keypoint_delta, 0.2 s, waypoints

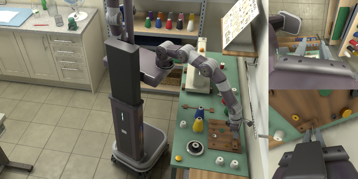R 576 1348 1040, 23 97 -12, 47 0 88, 20. L -67 993 1870, 5 99 13, 38 -14 92, 44. Base. Camera 1418, -3 67 74, 100 4 0

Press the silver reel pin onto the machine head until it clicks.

R500500500509500518491500483 L500500500500500500500500500 B500500500
